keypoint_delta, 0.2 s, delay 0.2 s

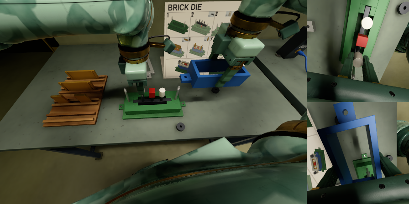R 199 234 257, 0 100 0, 6 0 -100, 80. L -42 274 229, 0 100 0, 6 0 -100, 21. Base. Camera 398, 0 85 53, 100 0 0

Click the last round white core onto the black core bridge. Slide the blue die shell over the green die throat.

R500498500501500489500500510 L501506499498500521500500480 B500500500
